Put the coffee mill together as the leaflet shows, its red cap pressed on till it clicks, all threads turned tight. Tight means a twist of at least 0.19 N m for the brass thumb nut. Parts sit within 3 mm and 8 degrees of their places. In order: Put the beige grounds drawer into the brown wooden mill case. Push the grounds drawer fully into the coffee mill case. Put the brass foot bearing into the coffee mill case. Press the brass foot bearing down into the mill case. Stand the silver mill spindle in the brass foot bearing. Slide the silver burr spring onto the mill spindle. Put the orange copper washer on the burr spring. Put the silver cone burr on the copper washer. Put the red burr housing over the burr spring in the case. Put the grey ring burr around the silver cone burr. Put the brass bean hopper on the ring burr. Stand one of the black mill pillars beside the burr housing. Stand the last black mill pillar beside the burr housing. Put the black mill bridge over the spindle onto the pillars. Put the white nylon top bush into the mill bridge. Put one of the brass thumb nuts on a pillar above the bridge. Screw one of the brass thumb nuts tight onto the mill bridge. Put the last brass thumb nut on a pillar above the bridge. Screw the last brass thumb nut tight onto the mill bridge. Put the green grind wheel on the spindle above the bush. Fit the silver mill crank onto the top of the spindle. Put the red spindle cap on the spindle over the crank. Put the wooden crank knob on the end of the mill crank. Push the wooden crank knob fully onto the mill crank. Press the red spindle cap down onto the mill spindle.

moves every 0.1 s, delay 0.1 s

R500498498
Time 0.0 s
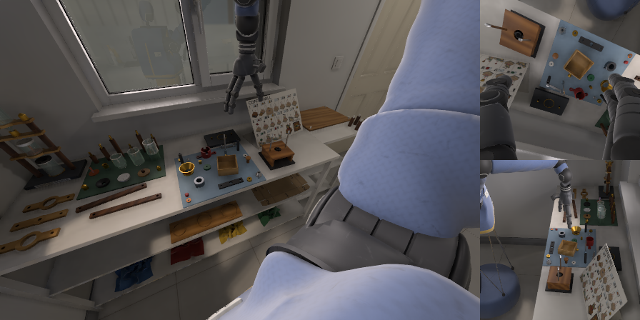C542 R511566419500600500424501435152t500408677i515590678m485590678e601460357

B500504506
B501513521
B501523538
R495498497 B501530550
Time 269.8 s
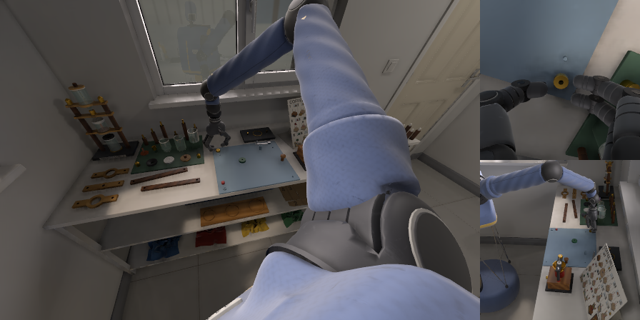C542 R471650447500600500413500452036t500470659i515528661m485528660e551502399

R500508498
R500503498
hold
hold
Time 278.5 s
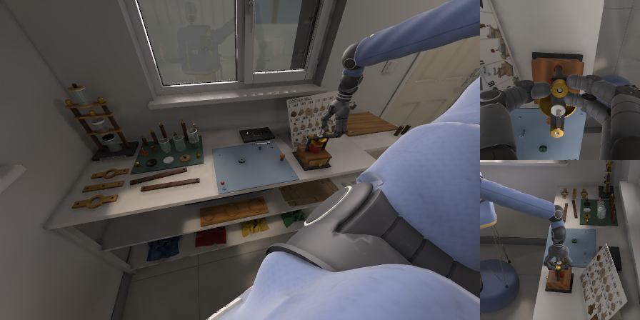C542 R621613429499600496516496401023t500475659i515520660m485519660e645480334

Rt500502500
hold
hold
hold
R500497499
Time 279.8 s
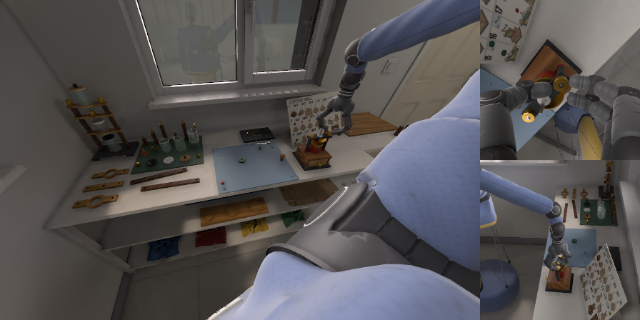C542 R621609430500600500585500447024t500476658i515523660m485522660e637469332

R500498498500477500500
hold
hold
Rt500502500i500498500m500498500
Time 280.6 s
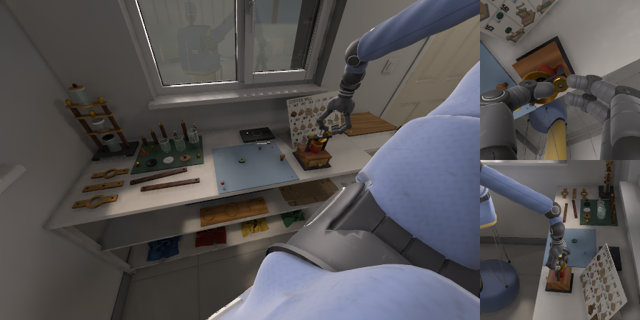C542 R621609430500600500594500465014t500481658i515517660m485517660e634467332

Rt500503500i500496500m500496500
Rt500503500
Rt500502499i500497499m500497499
Rt500499500i500499500m500499500
Rt500502499i500497499m500498499
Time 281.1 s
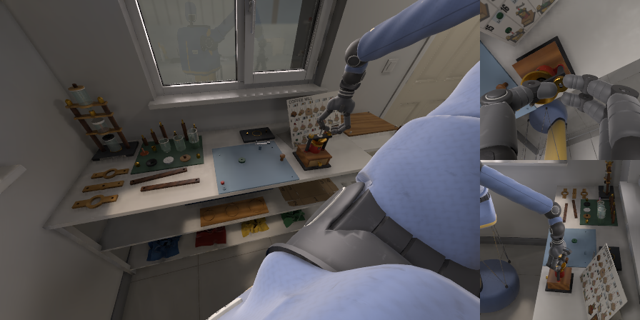C542 R621609430500600500594500465005t500485658i515512660m485512660e634467332

Rt500501500i500501500m500501500
Ri500501500
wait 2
R500502498
R500507498501501500500
R500507499501515500500
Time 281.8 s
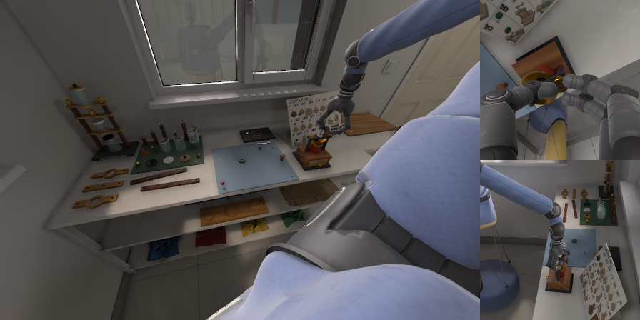C542 R621610430500600500593500464005t500485658i515513659m485513659e635468333

R500503499500536500500t500500501
R500503499500548500500t500501500i500500501m500499500
R500503500500552500500t500503499i500498499m500497499
R500503500500553500500t500506497i500496498m500495498
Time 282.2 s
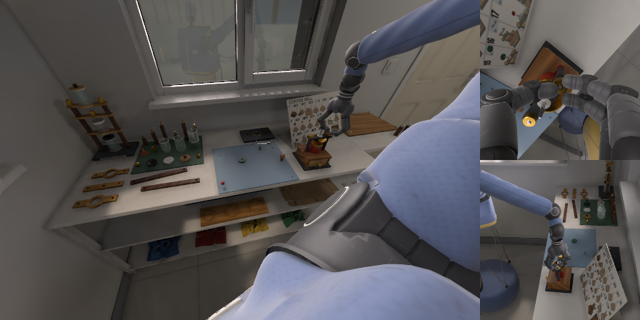C542 R622611430500600501555501417003t500487657i515512659m485512659e642475332

R500502499499553500500
R500501498499551500500t500503500i500498500m500498500
R500500499500550500500t500500501i500501501m500500501
R500500499500551500500t500498502i500502502m500501502
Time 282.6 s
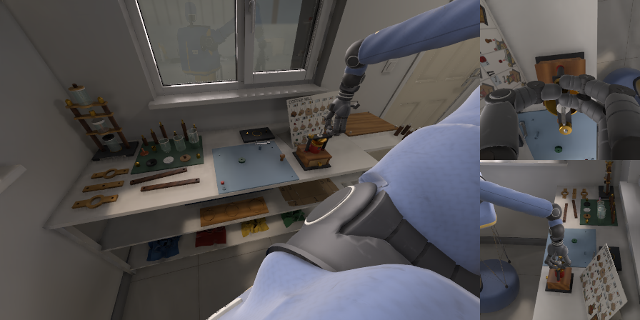C542 R622611430499600500482500402000t500492655i515508657m485509657e649483330

R500499499500535500500t500496502i500503502m500502502
R500495499500497499500t500496502i500503502m500502502
R499492499500465499500t500497502m500502502
R498492499500452500500t500497502i500503501m500503501
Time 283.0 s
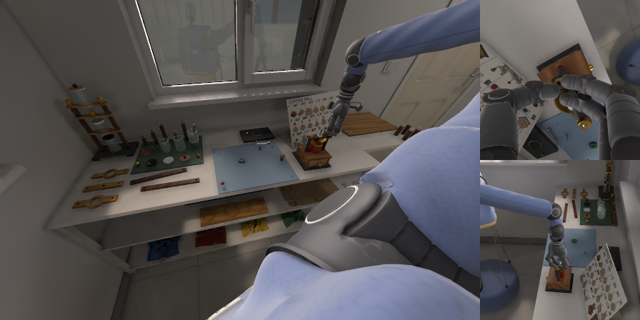C542 R621610430500600500478500402001t500488657i515511659m485511659e648482330

R499496498500450500500m500502501
R500499498501450500500i500502501
R500499499501449500500
R500498499500448500500
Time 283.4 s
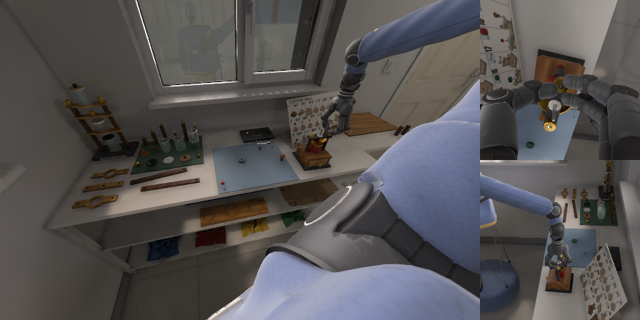C542 R621609430500600500551500414005t500486658i515513660m485513660e642474331

R500498498500448500500
R499499497501450501500
R500502497501468501500e494498505
R500506498500490500500
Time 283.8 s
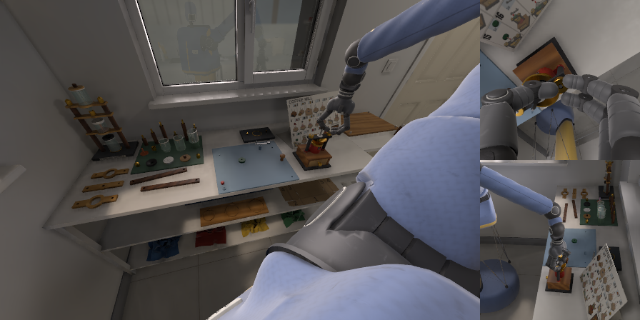C542 R621610430500600500593500463005t500486658i515513660m485513660e635467332

R500505499500517500500
R500503500500540500500
R500503500500551500500i500500501m500501501
R500503500500553500500
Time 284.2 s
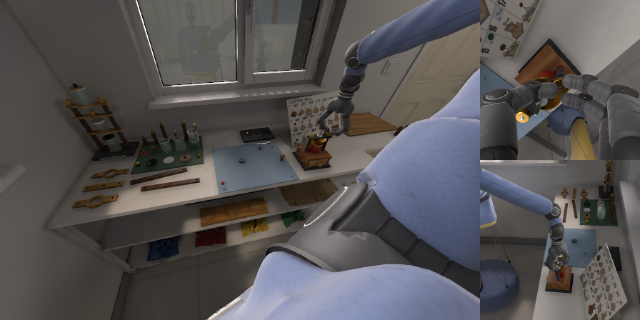C542 R622610430500600500567500426004t500486658i515513659m485513659e640473332

R500503500500553500500t500499501
R500503499500553500500t500499502
R500503499500551500500i500501502
R500503500499552500500m500500502
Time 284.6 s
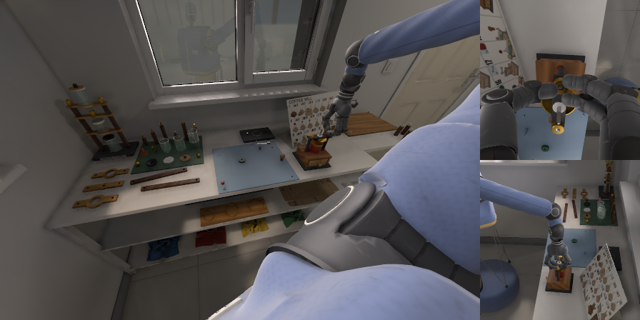C542 R622611430500600501497501400004t500486658i515512659m485513659e648481330

R500503499499551500500
R500501499500528500500t500498502i500502502
R499496500500489500500
R499493500500461500500
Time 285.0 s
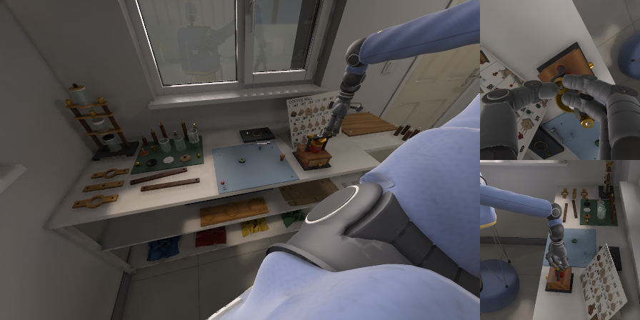C542 R622610430499600500464500407005t500486659i515513661m485513661e650485330

R498495499500451500500
R498497498501450500500t500500499i500499499m500499499
R499499498501450500500
R500498498501449500500
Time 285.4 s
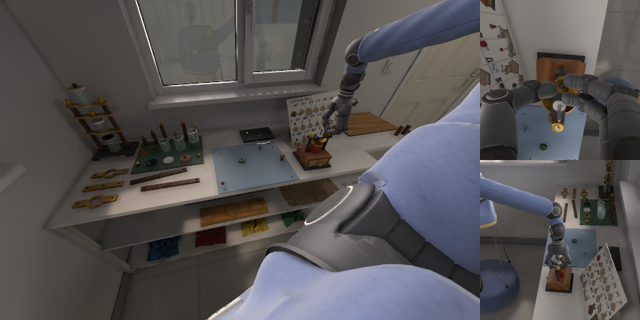C542 R621609430500600500528500404006t500485659i515514661m485513661e645478331

R500498498501448500500
R500498498500448500500
R500499497500453500500
R500503498501472501500
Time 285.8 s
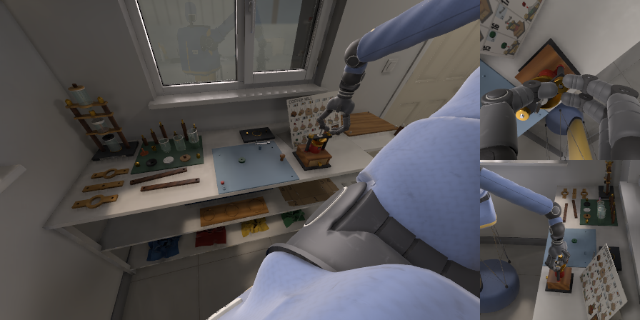C542 R621609430500600500590500457006t500485659i515513660m485513660e635468332

R500506498501496501500
R500505499500523500500
R500504499500543500500t500500501e520525503
R500503500500551500500i500501501m500501501e523527501
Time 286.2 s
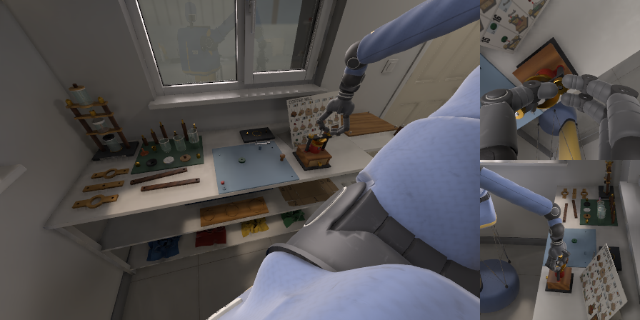C542 R622611430500600501577501437005t500485658i515512659m485513659e639472332

R500503499500553500500
R500503499499553500500
R500503499499552500500
R500503499499552500500i500501502
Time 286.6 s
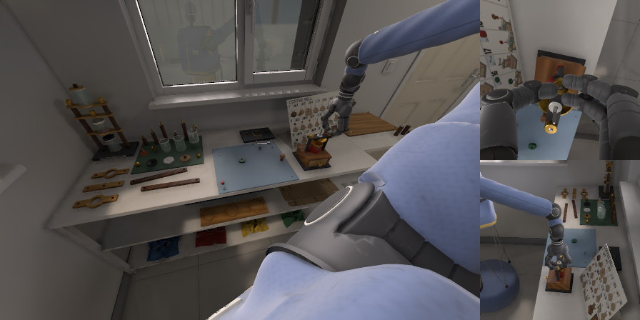C542 R622611430499600500521500402004t500486658i515512659m485513659e645478331

R500503499500551500500t500499502i500502502m500500502
R500503499500550500500
R499500500500522500500m500500502
R499496500500482500500i500502502
